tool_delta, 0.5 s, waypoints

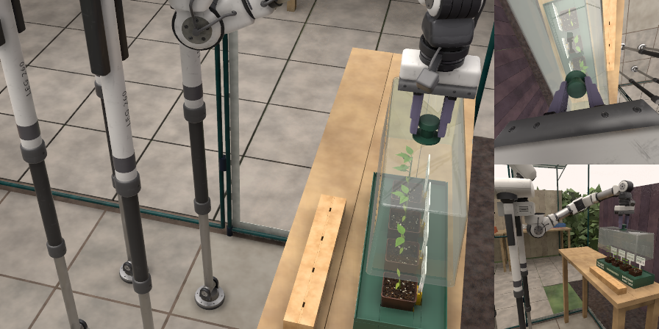R 281 655 899, 0 100 0, -98 0 22, 31. Base. Camera 958, 0 63 78, 100 0 0

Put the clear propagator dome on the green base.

R511499567500500500491 B500500500
